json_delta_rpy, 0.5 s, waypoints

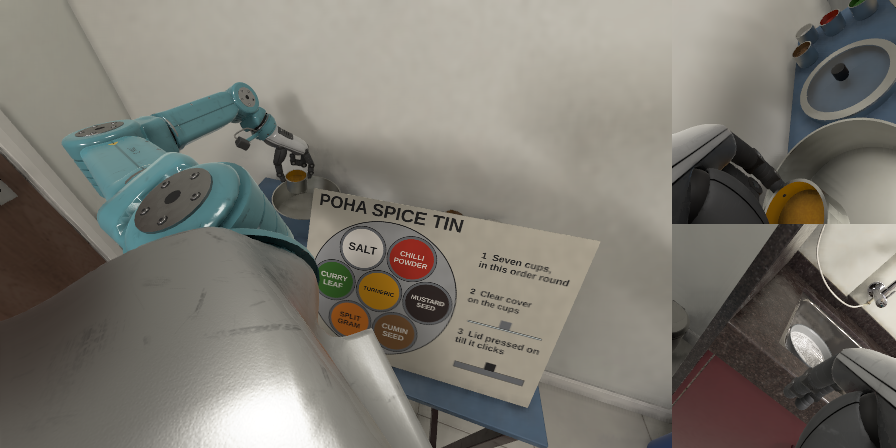R 415 -500 1000, 0 -1 -100, 67 -74 0, 96, tips 15 -12 123, 21 106 124, 4 106 125. L 216 683 970, 0 0 -100, -99 17 0, 36, tips 15 -12 124, 15 -81 125, 6 -45 63. Base. Head 68 45. Camera 87 76 1398, 26 66 -71, 93 -37 0

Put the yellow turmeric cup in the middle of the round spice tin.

{"right": {"position": {"x": 0.3, "y": -0.2, "z": -0.1}}, "left": {"position": {"x": 17.3, "y": -27.3, "z": -6.5}, "rotation": {"roll": -0.2, "pitch": -0.3, "yaw": -6.7}, "grip": 0.21, "thumb": {"thumb_x": 0.4, "thumb_y": -10.1, "thumb_z": -0.9}, "index": {"index_x": 1.3, "index_y": 10.0, "index_z": -0.8}, "middle": {"middle_x": 0.0, "middle_y": 0.4, "middle_z": 0.2}}, "base": {"forward": -0.1, "left": 0.1, "turn_left": 0.0}}
